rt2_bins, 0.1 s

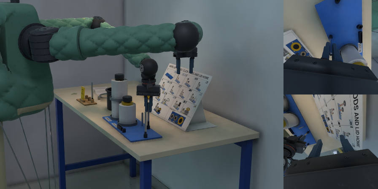R 801 -300 282, 0 0 -100, 95 -32 0, 58. L 602 -256 110, 0 0 -100, -66 75 0, 9. Base. Camera -720 -1828 697, 61 75 -24, 78 -63 0

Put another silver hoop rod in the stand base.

0 128 128 128 128 128 128 120 128 128 125 128 128 128 255 128 128 128
